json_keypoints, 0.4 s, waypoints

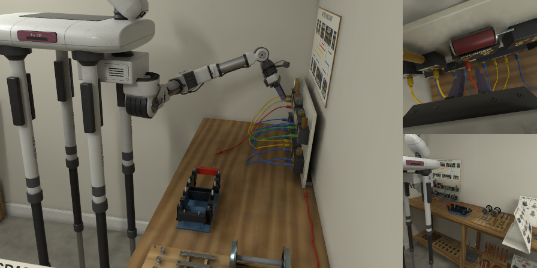R 783 437 238, 54 -3 -84, -7 -100 -1, 25. Base. Camera 668 -1312 717, -14 92 -37, 99 16 4
{"arm": {"points": [718.6, 440.5, 339.0, 785.1, 459.5, 238.3, 781.8, 414.2, 237.9]}, "base": [0.0, 0.0, 0.000]}

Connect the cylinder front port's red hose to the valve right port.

{"arm": {"points": [702.4, 420.1, 367.5, 741.5, 427.4, 252.0, 721.5, 386.6, 251.6]}, "base": [0.2, 0.1, 0.000]}
